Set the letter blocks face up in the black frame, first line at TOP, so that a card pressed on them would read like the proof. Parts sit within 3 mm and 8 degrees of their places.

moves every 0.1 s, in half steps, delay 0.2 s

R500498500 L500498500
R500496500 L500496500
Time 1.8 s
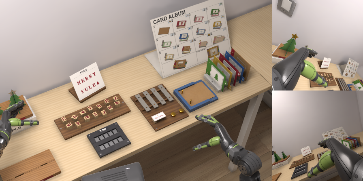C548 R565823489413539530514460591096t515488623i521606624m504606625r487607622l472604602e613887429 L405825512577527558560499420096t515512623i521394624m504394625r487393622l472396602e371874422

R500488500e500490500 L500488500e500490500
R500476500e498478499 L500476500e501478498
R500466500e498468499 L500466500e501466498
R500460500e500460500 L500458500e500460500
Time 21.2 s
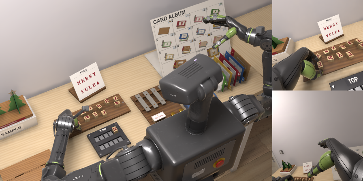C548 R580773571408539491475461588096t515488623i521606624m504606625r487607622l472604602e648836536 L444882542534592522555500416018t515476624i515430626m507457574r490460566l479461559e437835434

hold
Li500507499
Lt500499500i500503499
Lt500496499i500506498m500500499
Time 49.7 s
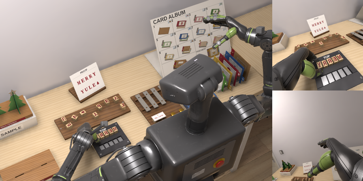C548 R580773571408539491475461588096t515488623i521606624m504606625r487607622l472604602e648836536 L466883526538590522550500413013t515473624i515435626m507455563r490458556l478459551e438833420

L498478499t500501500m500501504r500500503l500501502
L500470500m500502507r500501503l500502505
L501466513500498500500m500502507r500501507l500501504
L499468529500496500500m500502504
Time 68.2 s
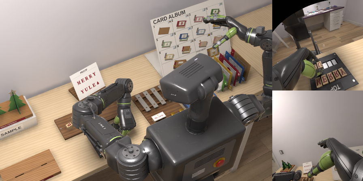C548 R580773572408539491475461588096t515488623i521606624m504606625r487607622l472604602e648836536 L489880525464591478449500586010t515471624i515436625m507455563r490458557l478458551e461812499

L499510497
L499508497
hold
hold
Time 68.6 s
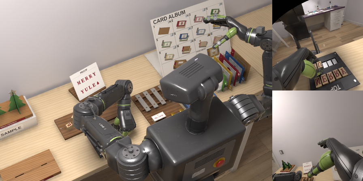C548 R580773572408539491475461588096t515488623i521606624m504606625r487607622l472604602e648836536 L489882524464591478448501586010t515471624i515436625m507455563r490458557l478458551e461813499

hold
L499496497t500492498i502509497
Lt500497499i501503499
L498494499t500501500i500499500
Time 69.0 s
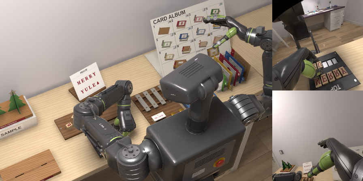C548 R580773572408539491475461588096t515488623i521606624m504606625r487607622l472604602e648836536 L489883524464591478448501586010t515471624i515436625m507455563r490458557l478458551e461814499

Lt500503500i499497500
L499492497t500503500i499497500
L499488497i500498500
L499478497m500501503r500501502l500501501
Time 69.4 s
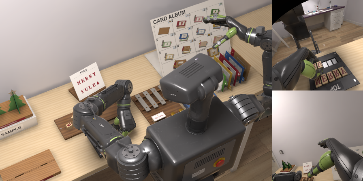C548 R580773572408539491475461588096t515488623i521606624m504606625r487607622l472604602e648836536 L488882525464591478448500586014t515473624i515433625m507455563r490458557l478458551e461813499

L499470497t500501500m500501507r500501504l500501503e493480500
L499468497500490500500m500502507l500501503e492476502
L498470499500480500500i500499500m499501507r500501506l501501506e487486494
L497476501500462500500e480496486
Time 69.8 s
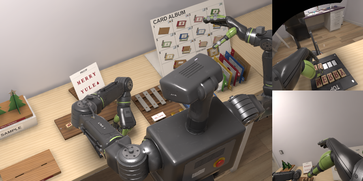C548 R580773572408539491475461588096t515488623i521606624m504606625r487607622l472604602e648836536 L489877525464591478448500585016t515475624i515431625m507456568r490459559l478459553e460811499

L496484499500444500500r500501504l501501504e470502477
L494492501500436500500m500499502e466504472
L494496501501436498500r500500502
L494498498501436498500t500501500l500500501
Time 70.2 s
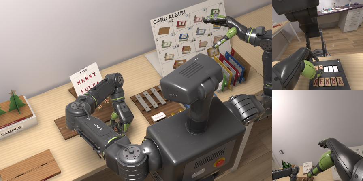C548 R580773572408539491475461588096t515488623i521606624m504606625r487607622l472604602e648836536 L488873525473590467423500563016t515475624i515430625m506457573r490460565l479461559e455809496

L495498497500438500500
L494498498500438500500
L494498498501436498500e456498445
L495500497501436498500
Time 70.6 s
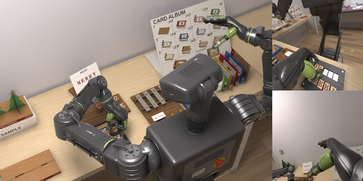C548 R580773572408539491475461588096t515488623i521606624m504606625r487607622l472604602e648836536 L488873525492590458402500520017t515476624i515430625m506456574r490460566l479461560e446811487

L495500497500438500500
L496498502500438500500
L496498512501436498500
L499498526501436498500e478492455
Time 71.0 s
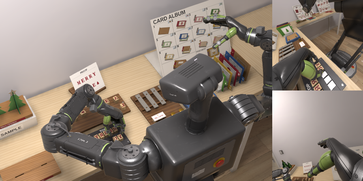C548 R580773572408539491475461588096t515488623i521606624m504606625r487607622l472604602e648836536 L488873525512590459404500472018t515476624i515430625m506456574r490460566l479461560e437811474

L503498538500436500500
L507498549500438500500
L509500557500438500500
L509498560500436500500
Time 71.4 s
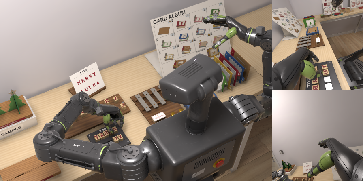C548 R580773572408539491475461588096t515488623i521606624m504606625r487607622l472604602e648836536 L489873533530590470429500430018t515476624i515430625m506456574r490460566l479461560e432810464

L509498557500438500500e500468514
L509498547500448500500e503456527
L507498539502458501500e508446535
L506500533502460501500e512454535
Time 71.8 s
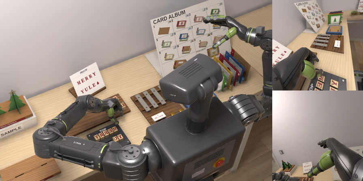C548 R580773572408539491475461588096t515488623i521606624m504606625r487607622l472604602e648836536 L491873546541590486468500405018t515476624i515430625m506456574r490460566l479461560e432806465

L506498533500462500500e512478528
L509498533500462500500e509510516
L506498533500462500500e507544505
L505496535500458500500e510564502
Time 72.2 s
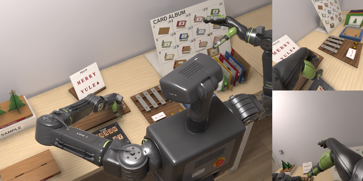C548 R580773572408539491475461588096t515488623i521606624m504606625r487607622l472604602e648836536 L493873555543590498497500400018t515476624i515430625m506456574r490460566l479461560e434797472

L504502539500448500500
L506506541502444501500
L506510531502456501500
L503510517502472501500
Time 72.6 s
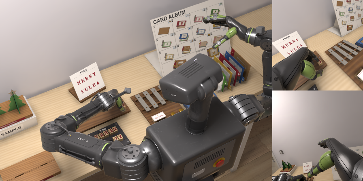C548 R580773571408539491475461588096t515488623i521606624m504606625r487607622l472604602e648836536 L494874564542590512531499405018t515476624i515430625m506456574r490460566l479461560e436809473

hold
hold
hold
L499500497
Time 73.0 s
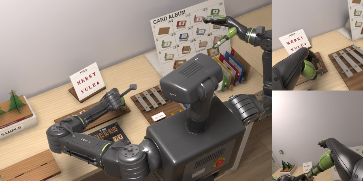C548 R580773572408539491475461588096t515488623i521606624m504606625r487607622l472604602e648836536 L495875568538590520547500412018t515476624i515430625m506456574r490460566l479461560e440816477

L498500499
L496504502500502500500
L493506507499504497500
L494510505
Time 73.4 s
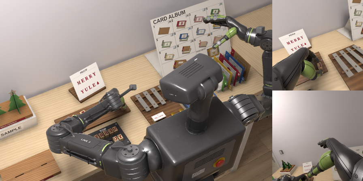C548 R580773572408539491475461588096t515488623i521606624m504606625r487607622l472604602e648836536 L495876568538590520546500411018t515476624i515430625m506456574r490460566l479461560e441816477

L496512502500502500500
L498516499
L499516497
L499514497
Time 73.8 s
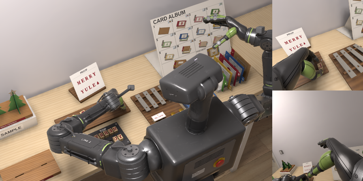C548 R580773572408539491475461588096t515488623i521606624m504606625r487607622l472604602e648836536 L493879569539590519545499411018t515476624i515430625m506456574r490460566l479461560e441817477

L498508499
L498504499
L499500497
hold
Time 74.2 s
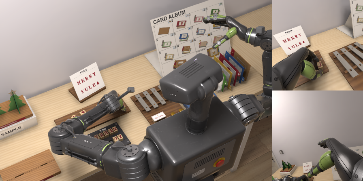C548 R580773572408539491475461588096t515488623i521606624m504606625r487607622l472604602e648836536 L493882569539590519545499410018t515476624i515430625m506456574r490460566l479461560e442819477

Lt501496500i500504500
hold
Li500504500
Lt500497500i500505500
hold
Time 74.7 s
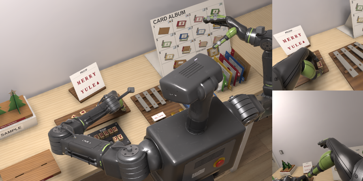C548 R580773572408539491475461588096t515488623i521606624m504606625r487607622l472604602e648836536 L494882569539590519545499410013t515473624i515433625m506456574r490460566l479461560e442819477

Lt500499500i500502499
Lt500495499i501506498m500500499r500500498l500500499
Lt501490497i502510497m500500497r500500497l500500497
L499496497t501488497i502510497l501500497
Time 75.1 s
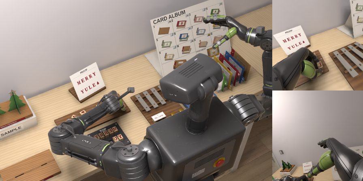C548 R580773572408539491475461588096t515488623i521606624m504606625r487607622l472604602e648836536 L493882569539590519545499410012t515472624i515435626m506456574r490460566l479461560e442819477

L499488497t501488497i501511497m500500497r500500497
L499476497m500500497r500500497l501499497e497484505
L499466497m500500497e494476505
L499462494m500500497r500500497l500500498
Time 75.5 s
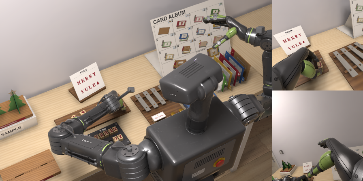C548 R580773572408539491475461588096t515488623i521606624m504606625r487607622l472604602e648836536 L494881569539590519545499410010t515471624i516436625m506456571r491460563l479461557e442819477

L495470482m500500497r499500497l500500498
L489480463500498500500
L482488434m500500497r500499498l500499498
L478492412502498501500
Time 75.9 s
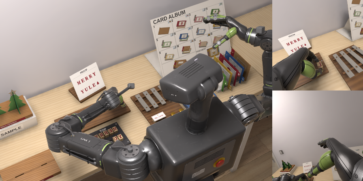C548 R580773572408539491475461588096t515488623i521606624m504606625r487607622l472604602e648836536 L493874568539590519545499411010t515471624i515436625m506456567r490460559l479460554e439815476

L477496404502496501500e466496423
L478498402500496500500m500499498r499499499l500499499
L478500405
L477500406500498500500
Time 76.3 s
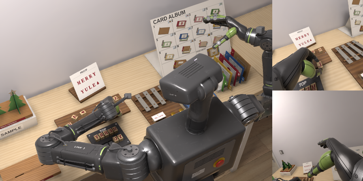C548 R580773571408539491475461588096t515488623i521606624m504606625r487607622l472604602e648836536 L489872551538590521547500412010t515471624i515436625m507456564r490459558l479459552e432814462

L477502404500496500500r500499499
L479506410
L486512436500498500500
L492516463
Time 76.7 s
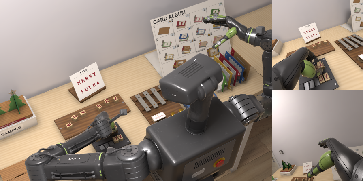C548 R580773572408539491475461588096t515488623i521606624m504606625r487607622l472604602e648836536 L484873530538590522549500413011t515471624i515436625m507455563r490458557l478458551e428813441

L497520483
L498520496e501502503
L500518500
L500512500
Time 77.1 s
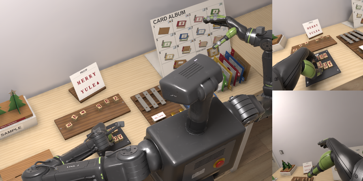C548 R580773571408539491475461588096t515488623i521606624m504606625r487607622l472604602e648836536 L482876520537590522550500414011t515471624i515436625m507455563r490458556l478458551e428813432

L501508498
hold
L498498499
hold
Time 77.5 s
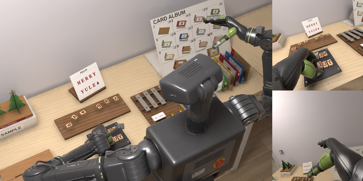C548 R580773572408539491475461588096t515488623i521606624m504606625r487607622l472604602e648836536 L482880520538590522550500413011t515471624i515436625m507455563r490458556l478458551e428814433

hold
L498502499499502502500
L498506499
L499508497
L499510497
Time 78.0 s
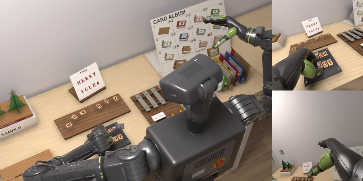C548 R580773571408539491475461588096t515488623i521606624m504606625r487607622l472604602e648836536 L482880520537590521550500413011t515471624i515436625m507455563r490458556l478458551e428814433

L499510497
L499508497
L500504500
hold
